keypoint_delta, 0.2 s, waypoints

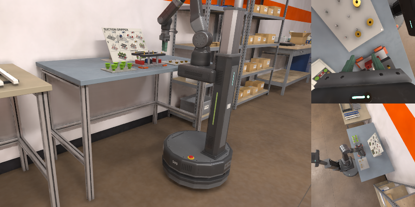R 80 188 1888, -1 100 -1, 28 -1 -96, 51. Base. Camera 1153, 1 33 94, 100 -5 0

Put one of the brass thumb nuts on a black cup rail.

R532516516507500505494501502 B500500500
